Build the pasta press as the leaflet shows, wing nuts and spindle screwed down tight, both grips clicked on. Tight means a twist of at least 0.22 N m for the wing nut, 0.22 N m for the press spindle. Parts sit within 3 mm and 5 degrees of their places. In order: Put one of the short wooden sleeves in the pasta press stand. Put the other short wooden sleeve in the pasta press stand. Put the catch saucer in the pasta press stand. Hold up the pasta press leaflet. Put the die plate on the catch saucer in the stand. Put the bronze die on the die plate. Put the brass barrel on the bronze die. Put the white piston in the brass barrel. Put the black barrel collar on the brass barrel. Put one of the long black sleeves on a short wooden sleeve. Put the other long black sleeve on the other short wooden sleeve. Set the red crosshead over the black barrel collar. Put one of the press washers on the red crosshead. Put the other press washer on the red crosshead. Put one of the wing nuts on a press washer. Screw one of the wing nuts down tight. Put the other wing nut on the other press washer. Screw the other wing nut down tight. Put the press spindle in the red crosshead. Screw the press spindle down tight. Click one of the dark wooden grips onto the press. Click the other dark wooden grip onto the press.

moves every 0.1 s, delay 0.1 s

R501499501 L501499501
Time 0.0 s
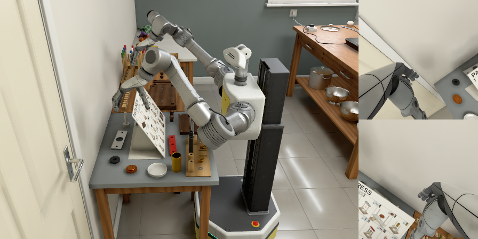C530 R456652663500600500400500495104t509490633i525612635m507613635r489613631e512636738 L460647528500600500600500505104t509510633i525388635m506387635r489387631e541647482

R501498501 L501498501
R501496501e499497499 L501495501e498497501
R502492500e499493499 L501491500e498492500
R502487500e499488500 L502487500e498488500
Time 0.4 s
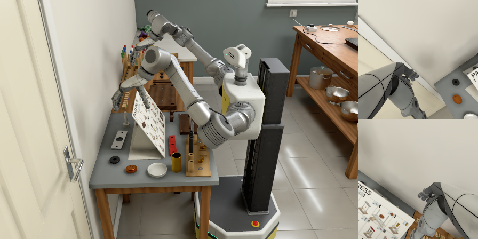C530 R456651663500600500400500495104t509490633i525612635m507613635r489613631e512635738 L460646528500600500600500505104t509510633i525388635m506387635r489387631e541647482

R501483501e498485500 L502484501e498485500
R501480501e499482500 L501480501e498481501
R501477501e499480499 L501476501e497479502
R501473501e499478498 L501472501e496478503
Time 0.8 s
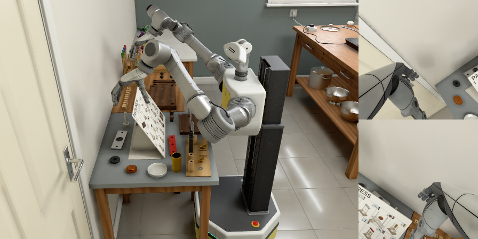C530 R456644663500600500400500495104t509490633i525612635m507613635r489613631e512629738 L460639528500600500600500505104t509510633i525388635m506387635r489387631e541641482

R501474500e498478498 L501474501e496478502
R502476500e498478499 L501476501e497478501
R502477500e499478499 L502476500e498478500
R501477501e499479499 L502477500e498478501
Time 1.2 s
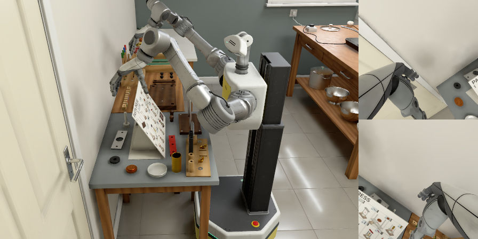C530 R456634663500600500400500495104t509490633i525612635m507613635r489613631e511619738 L460628528500600500600500505104t509510633i525388635m506387635r489387631e540631483

R501478501e499480499 L502478500e498480500
R501478501e499480499 L501478501e498480501
R501479501e499481499 L501479501e498480501
R502479501e498481499 L501479501e498481501
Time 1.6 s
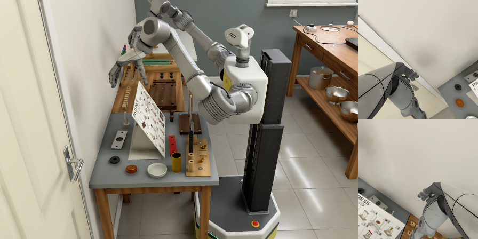C530 R456624663500600500400500495104t509490633i525612635m507613635r489613631e512610738 L460619528500600500600500505104t509510633i525388635m506387635r489387631e541622483

R502480500e498481500 L501479501e498481500
R501478500e498479499 L502478501e498479501
R501478501e499479499 L502478501e498479501
R502478501e499480499 L502478501e498480501
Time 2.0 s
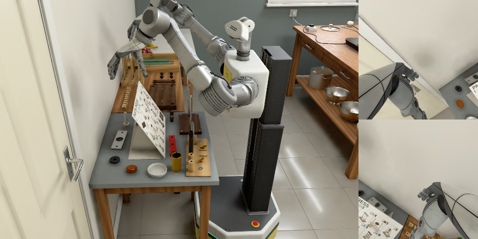C530 R456616663500600500400500495104t509490633i525612635m507613635r489613631e512602738 L460611528500600500600500505104t509510633i525388635m506387635r489387631e541614483

R502479501e498481499 L501478501e497481501
R501479501e498480499 L501479500e497480501
R501479500e498479499 L501479500e498479500
R501477500e499479499 L501477501e498478500
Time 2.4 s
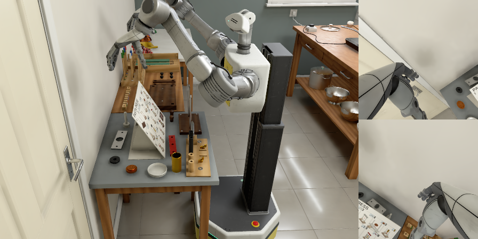C530 R456607663500600500400500495104t509490633i525612635m507613635r489613631e512593738 L460602528500600500600500505104t509510633i525388635m506387635r489387631e540605483

R502477501e499479499 L502477501e498479501
R502479501e499481500 L502479501e498480501
R501479501e498481499 L502478501e497480501
R501479501e498480499 L501478501e497480501
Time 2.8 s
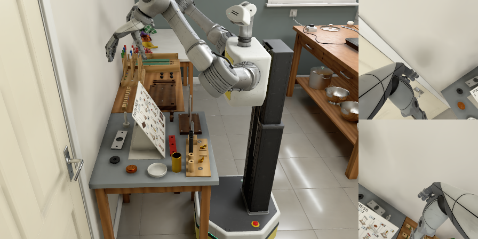C530 R456599663500600500400500495104t509490633i525612635m507613635r489613631e512584738 L460594528500600500600500505104t509510633i525388635m506387635r489387631e541596483

R501478501e499479499 L501478501e497479501
R502478501e499479499 L501478501e498479501
R502478501e498480499 L502478500e498479501
R502477501e498480499 L502477500e497480501
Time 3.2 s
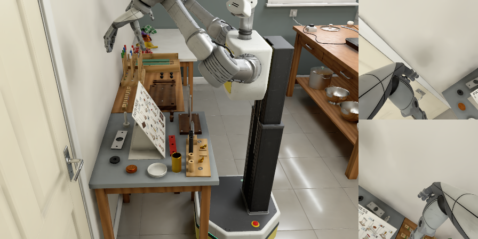C530 R456590663500600500400500495104t509490633i525612635m507613635r489613631e512575738 L460585528500600500600500505104t509510633i525388635m506387635r489387631e541587483

R501478500e498480499 L502478501e497480501
R501479500e498480499 L501479501e498480501
R501479501e498480499 L501479501e498480501
R502478501e499480499 L501477501e497479501
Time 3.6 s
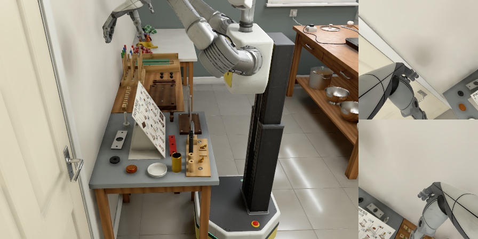C530 R456581663500600500400500495104t509490633i525612635m507613635r489613631e512567738 L460576528500600500600500505104t509510633i525388635m506387635r489387631e541579483

R502479501e499480499 L502478501e497480501
R502480501e498481500 L502480501e498481500
R501483501e498481501 L502483501e500481499
R501487501e498485501 L501487501e500484499
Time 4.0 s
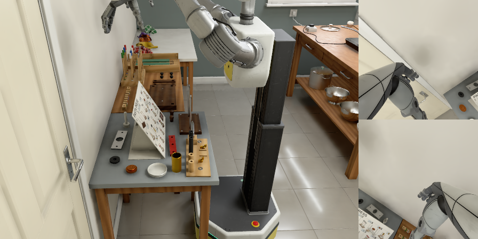C530 R456573663500600500400500495104t509490633i525612635m507613635r489613631e512558738 L460568528500600500600500505104t509510633i525388635m506387635r489387631e541570483

R501491501e499491500 L501491500e499490500
L501495501
hold
hold
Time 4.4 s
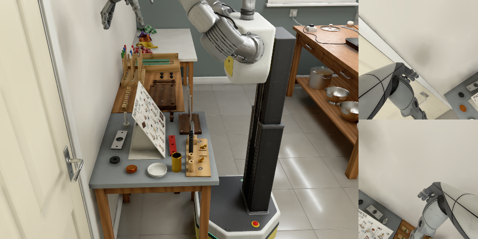C530 R456570663500600500400500495104t509490633i525612635m507613635r489613631e512554739 L460565528500600500600500505104t509510633i525388635m506387635r489387631e541565482

hold
hold
hold
R503500498498500500500
R503502494496500499500
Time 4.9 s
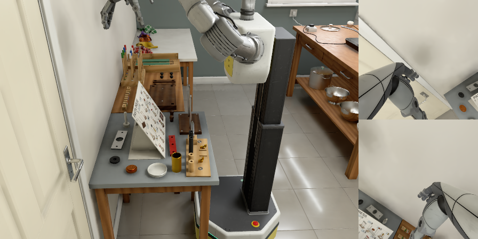C530 R456570663500600500400500495104t509490633i525612635m507613635r489613631e512554738 L460565528500600500600500505104t509510633i525388635m506387635r489387631e541565482

R504504489492499498500
R506506483487499497500
R509507478483499495500e497511505
R513507473478500493500e497513506
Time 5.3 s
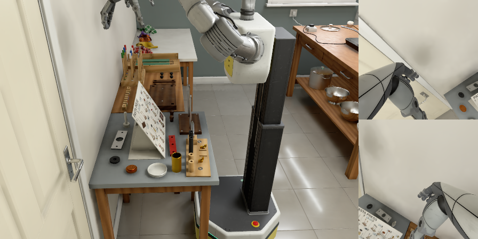C530 R458572656504599486400503494104t509490633i525612635m507613635r489613631e511556739 L460565528500600500600500505104t509510633i525388635m506387635r489387631e541565482

R517505469474501490500e497517508
R520502465470502487500e496521508
R523497464466503483500e496524509
R525490464462504478500e497527511
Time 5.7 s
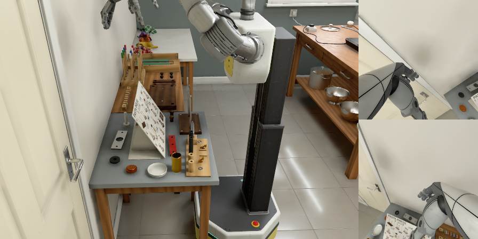C530 R465574641517585451402516493104t509490633i525612635m507613635r489613631e510562742 L460565528500600500600500505104t509510633i525388635m506387635r489387631e541565482

R526482468459506473500e499529513
R525473474456508467500e501531514
R521465482454510461500e502534515
R513458492453511454500e503536515
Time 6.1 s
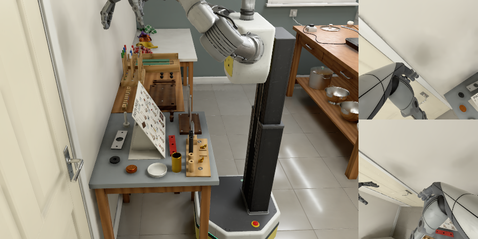C530 R476563627535533412414548483104t509490633i525612635m507613635r489613631e510572747 L459565528500600500600500505104t509510633i525388635m506387635r489387631e541565482

R502454505452512448500e506536515
R489455518452512443500e509536516
R475462532451512438500
R461474544451512433500
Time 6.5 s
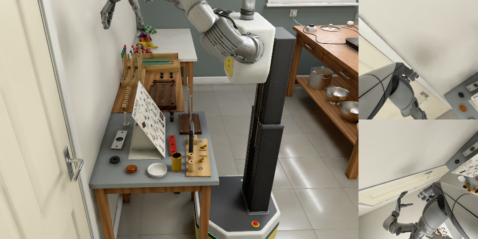C530 R474542630511452413458577452104t509490633i525612635m506613635r489613631e513585754 L460565528500600500600500505104t509510633i525388635m506387635r489387631e541565482

R449492555450511430500
R441511564449512429500
R439530569451513431500
R444542566456513438500e516529510
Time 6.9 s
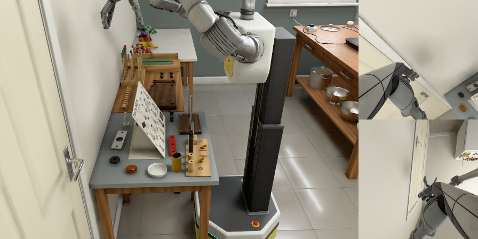C530 R448540655434434464510540409104t509490633i525612635m506613635r489613631e520599760 L460565528500600500600500505104t509510633i525388635m506387635r489387631e541565482

R454544557465511449500e510526505 L502499500
R464540546474508459500e507521503
R472531537482505469500e505514502
R478525530488502476500e500512499
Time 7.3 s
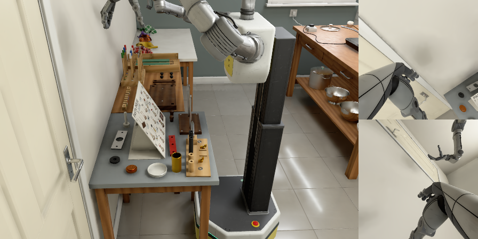C530 R429559678401484495507488401104t509490633i525612635m507613635r489613631e526608764 L460565528500600500600500505104t509510633i525388635m506387635r489387631e541565482

R482522526490500480500e500511499
R487525524491499480500e502509500
R492532522492498479500e504508501
R499539520493496477500e509508504
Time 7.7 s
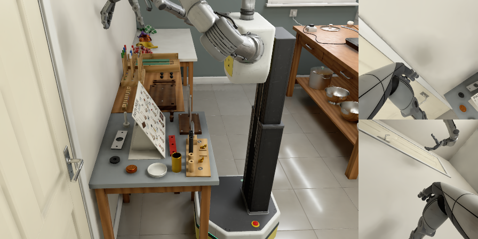C530 R421571689401513494502473404104t509490633i525612635m506613635r489613631e528612765 L459565528500600500600500505104t509510633i525388635m506387635r489387631e541565482

R506546517493496474500e511507505
R514550515493495472500e514506506
R522553512494495471500e516505507
R530556511495494469500e519503508
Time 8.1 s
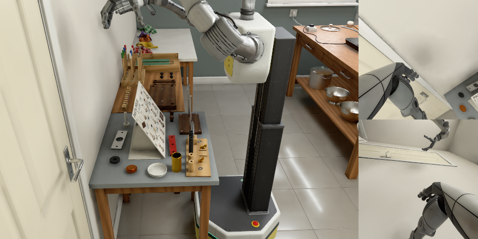C530 R424592695413546485497463407104t509490633i525612635m506613635r489613631e534615767 L460565528500600500600500505104t509510633i525388635m506387635r489387631e541565482

R537563513496495466500
R544568518498497464500
R546570523501500463500
R545567527505504465500
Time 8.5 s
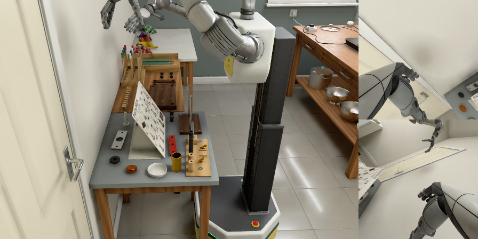C530 R441620701444580478484463408104t509490633i525612635m507613635r489613631e544615772 L460565528500600500600500505104t509510633i525388635m506387635r489387631e541565482

R540561530507507469500e521491507
R536553530509508473500e516491505
R533544528509508476500e513491504
R528535524509508481500e510489503
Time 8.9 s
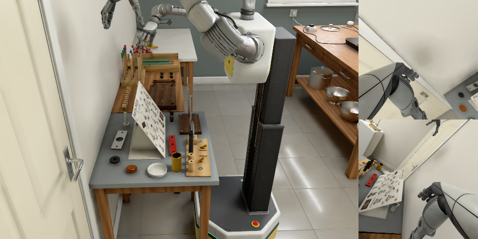C530 R458645714480597489464483408104t509490633i525612635m506613635r489613631e555611775 L460565528500600500600500505104t509510633i525388635m506387635r489387631e541565482

R523526519507506485500e507494502
R518517514505504490500e502496500
R512510509504503494500
R506504503502502497500
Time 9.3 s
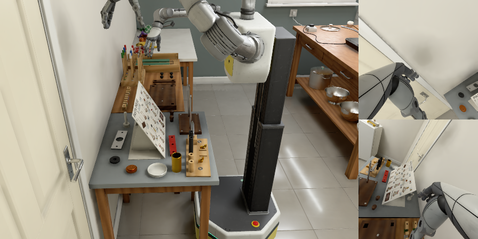C530 R468656721498600499455498411104t509490633i525612635m506613635r489613631e559607776 L460565528500600500600500505104t509510633i525388635m506387635r489387631e541565482

hold
hold
R501499500
hold
hold
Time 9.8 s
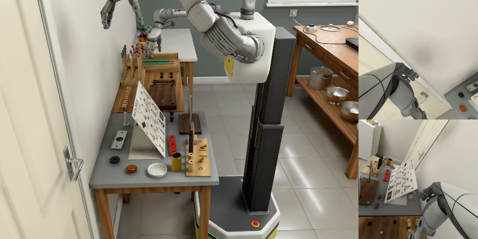C530 R468656722500600500454500411104t509490633i525612635m506613635r489613631e559607776 L460565528500600500600500505104t509510633i525388635m506387635r489387631e541565482

hold
R503498499
hold
hold
hold
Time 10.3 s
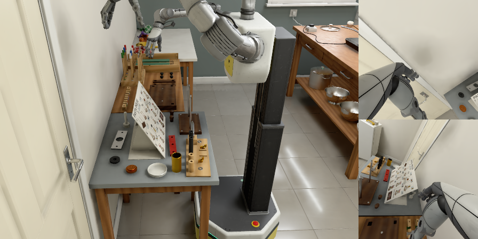C530 R469656722500600500454500411104t509490633i525612635m506613635r489613631e560606776 L460565528500600500600500505104t509510633i525388635m506387635r489387631e541565482

R501499500
Li498500500m499514500r500505501
Li495500500m498542489r499529498
Li493500500m499560463r499563474
Li494500500m501549448r501562447
Li496500500m502523458r504536447
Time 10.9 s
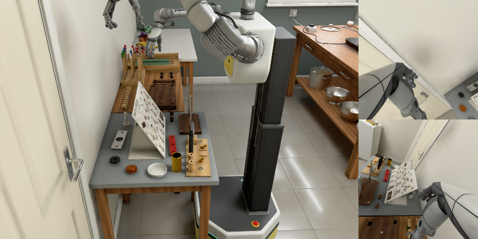C530 R469656722500600500454500411104t509490633i525612635m506613635r489613631e559606776 L460565528500600500600500505085t509510633i520388635m505430623r485420628e541565482

Lm501505479r503509468
Lr500502490
Lr500500494
L502504499t501495501i500503501
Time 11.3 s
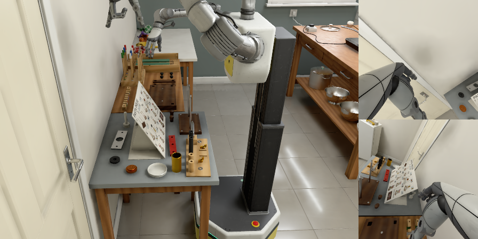C530 R469656722500600500454500411104t509490633i525612635m506613635r489613631e559606776 L460565528500600500600500505073t509510633i516389635m507453581r490457575e541565482

L504514496t501492501i500506501
L507528493t502490500i500509500
L509541490t502490500i500510500
L511550489501500500500t502490500i500509500
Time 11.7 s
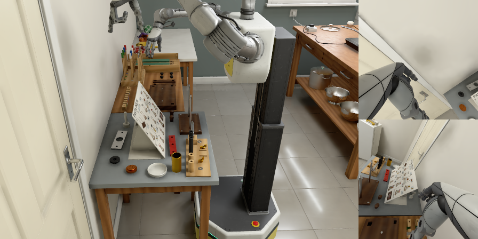C530 R468656722500600500454500411104t509490633i525612635m506613635r489613631e559606776 L460571527500600500600500505062t510502634i516396636m506453581r489456571e545567480

L511554488503501500500t502490500i500510500
L511554488506502500500t502489500i500511500
L511555487511503501500t502489500i500510499
L511555486515504501500t502490500i500509500
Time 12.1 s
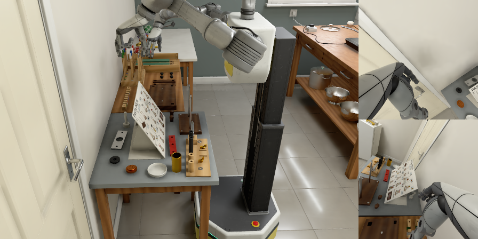C530 R469656722500600500454500411104t509490633i525612635m506613635r489613631e559606776 L464592523500600503600500504043t512490634i517409636m506453581r489456571e559572474

L511555485518505500500t501492500i499505500
L510554485520505500500t500499500i500505500
L509554486520505500500t500499500
L509555486519505500500t500499500i500503500
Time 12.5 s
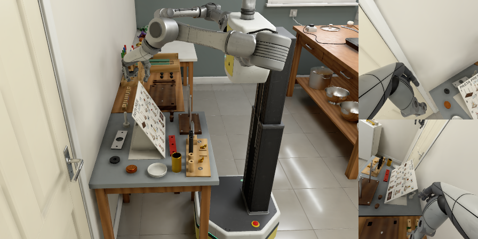C530 R469656722500600500454500411104t509490633i525612635m506613635r489613631e559606776 L468615518501596527600500497029t514480634i516417636m506453581r489456571e577571472

L509556485519505499500t500501500i500501500
L510556486517504499500t500494499i500508499m500500499
L510556487513503499500t500500501i500501500
L510555488508502499500t500497500i500503500
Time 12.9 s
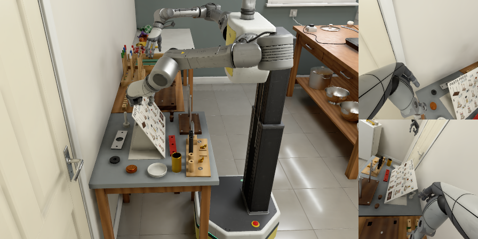C530 R469656722500600500454500411104t509490633i525612635m506613635r489613631e559606776 L472638514505586551599500490027t514480634i516421635m506453580r489456571e579573472

L510552489t500501500i500497500m500500501
L510546491
L508535494
L505522496
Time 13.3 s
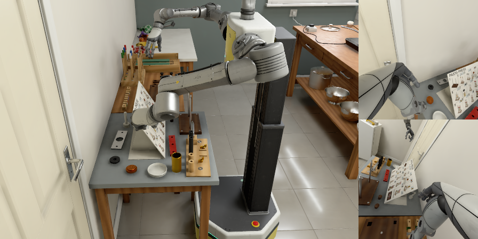C530 R469656722500600500454500411104t509490633i525612635m506613635r489613631e559606776 L476660509507582557599500488025t514478634i517421635m507453580r489456571e574579470

L503509498
L502502499500500500500
hold
hold
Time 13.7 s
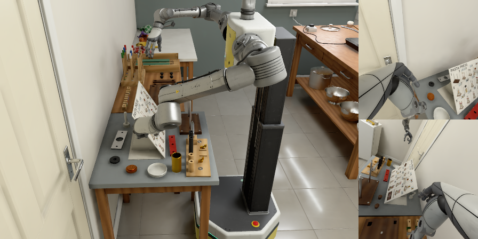C530 R469656722500600500454500411104t509490633i525612635m506613635r489613631e559606776 L477666508507582557599500488026t514478634i517421635m507453581r489456571e573582469

B498499500
B492494500
L502498501 B481486500
B470478500
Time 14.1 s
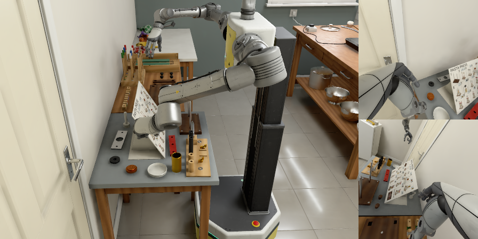C530 R469656722500600500454500411104t509490633i525612635m506613635r489613631e561606777 L477667508507582557599500488026t514478634i517421635m507453581r489456571e574582470

B460471499
B453466499
B449462499
B447461500
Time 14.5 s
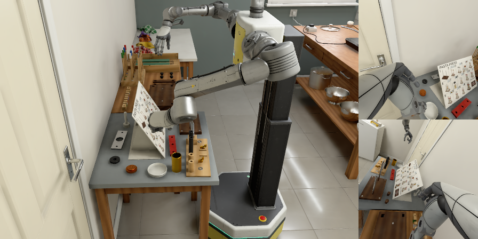C530 R485656735500600500454500411104t509490633i525612635m506613635r489613631e576606789 L493666521507582557599500488026t514478634i517421635m507453581r489456571e589581482

B449463500
B454466499
B461471499
B469477500
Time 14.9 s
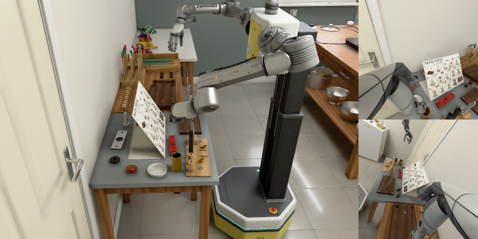C530 R505656751500600500454500411104t509490633i525612635m506613635r489613631e596607805 L513666538507582557599500487026t514478634i517421635m507453581r489456571e609582498

B479485500
hold
hold
hold
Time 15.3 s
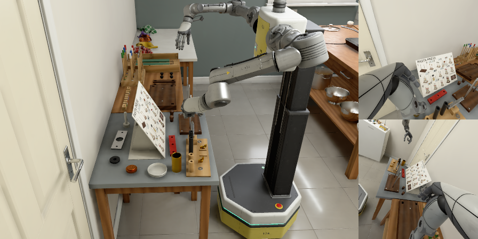C530 R515656759500600499454499411104t509490633i525612635m506613635r489613631e605607813 L522665546507582557599501487026t514478634i517421635m507453581r489456571e618582506

hold
hold
hold
hold
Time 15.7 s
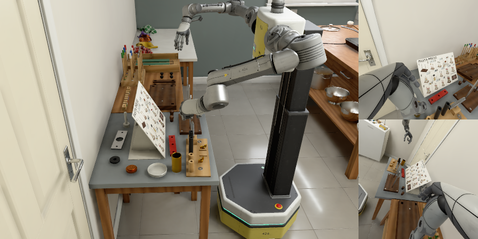C530 R513656758500600500454500411104t509490633i525612635m506613635r489613631e605606812 L521666544507582557599500487026t514478634i517421635m507453581r489456571e617582505

hold
hold
hold
hold
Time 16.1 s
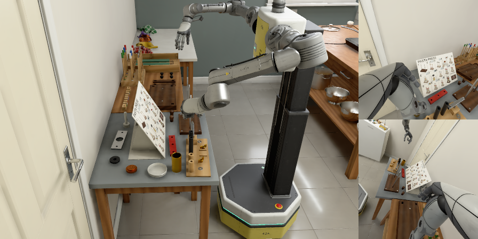C530 R514656758500600500454500411104t509490633i525612635m506613635r489613631e605606812 L521666545507582557599500487026t514478634i517421635m507453581r489456571e618582505

L502511500
L502525501
L501541501
L500551500
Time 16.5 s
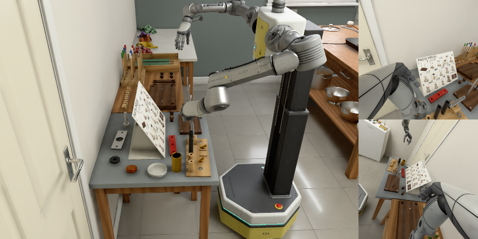C530 R514656758500600500454500411104t509490633i525612635m506613635r489613631e605606812 L521671545507582557599500487026t514478634i517421635m507453581r489456571e616585505

L500557500
L501557500
L502557501
L502556501
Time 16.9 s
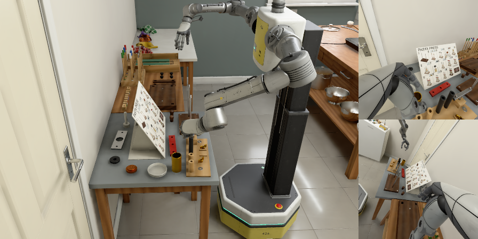C530 R514656758500600500454500411104t509490633i525612635m506613635r489613631e605606812 L521693545507582557599500487026t514478634i517421635m507453581r489456571e610600504

L501555501499500500500
L500552500
L500541500
L501528500
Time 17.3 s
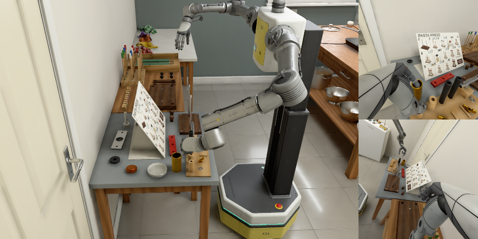C530 R514656758500600500454500411104t509490633i525612635m506613635r489613631e605606812 L521716545508582557599500487026t514478634i517421635m507453581r489456571e606619506

L502513500
hold
hold
hold
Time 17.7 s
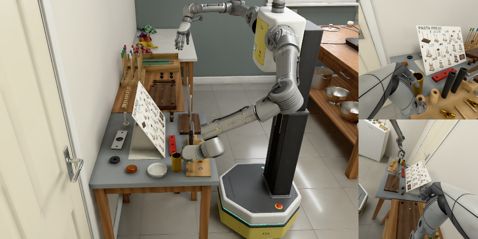C530 R514656758500600500454500411104t509490633i525612635m506613635r489613631e605606812 L521724545508582557599500487026t514478634i517421635m507453581r489456571e606625507

hold
hold
hold
L501498501
hold
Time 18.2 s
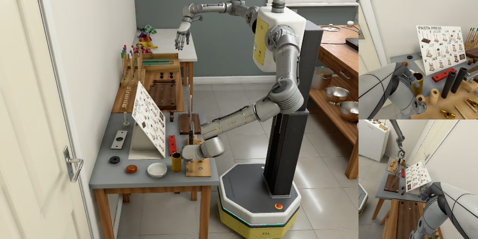C530 R514656758500600500454500411104t509490633i525612635m506613635r489613631e605606812 L521724545507582557599500487026t514478634i517421635m507453581r489456571e606625507

hold
hold
L501507500
L501514500
L502519500
